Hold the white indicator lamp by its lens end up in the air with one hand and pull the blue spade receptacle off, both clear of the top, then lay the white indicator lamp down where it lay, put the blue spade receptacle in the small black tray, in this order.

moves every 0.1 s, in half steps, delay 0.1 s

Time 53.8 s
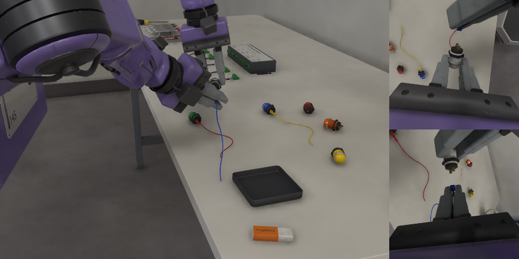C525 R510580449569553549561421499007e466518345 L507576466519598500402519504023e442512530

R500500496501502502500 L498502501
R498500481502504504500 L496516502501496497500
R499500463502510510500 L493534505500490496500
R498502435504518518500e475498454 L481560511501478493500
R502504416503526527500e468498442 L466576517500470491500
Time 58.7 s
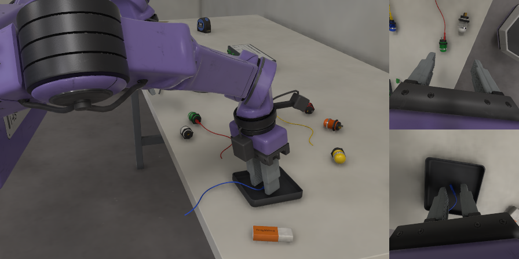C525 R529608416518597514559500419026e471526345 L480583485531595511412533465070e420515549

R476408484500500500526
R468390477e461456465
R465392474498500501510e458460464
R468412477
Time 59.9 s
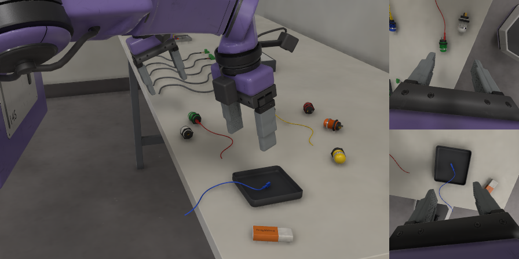C525 R521581410518598513559500419070e460515337 L480583485531595511412533465070e420515549

hold
hold
hold
hold
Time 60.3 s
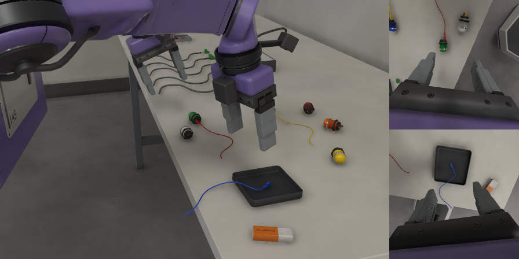C525 R521581410518598513559500419070e460515337 L480583485531595511412533465070e420515549

done
